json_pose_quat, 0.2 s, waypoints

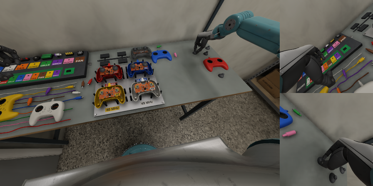R 663 -473 22, 0 0 -100, 100 0 0, 2, tips 15 32 124, 16 56 126, 6 43 73. L 528 390 142, 0 0 -100, -100 0 0, 28, tips 16 -17 107, 16 -77 108, 6 -43 74. Base. Camera 199 -13 400, 50 -10 -86, -19 -98 0
{"right": {"position": [0.663, -0.473, 0.022], "rotation": [0.001, 0.707, 0.707, 0.000], "gripper": 0.002, "thumb": [0.015, 0.032, 0.124], "index": [0.016, 0.056, 0.126], "middle": [0.006, 0.043, 0.073]}, "left": {"position": [0.528, 0.390, 0.142], "rotation": [0.001, -0.709, 0.705, 0.001], "gripper": 0.028, "thumb": [0.016, -0.017, 0.107], "index": [0.016, -0.077, 0.108], "middle": [0.006, -0.043, 0.074]}, "base": [0.000, 0.000, 0.000]}

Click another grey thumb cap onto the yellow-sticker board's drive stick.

{"right": {"position": [0.663, -0.473, 0.025], "gripper": 0.000, "thumb": [0.016, 0.040, 0.122], "index": [0.017, 0.050, 0.124], "middle": [0.006, 0.043, 0.071]}, "left": {"thumb": [0.016, -0.017, 0.106]}}
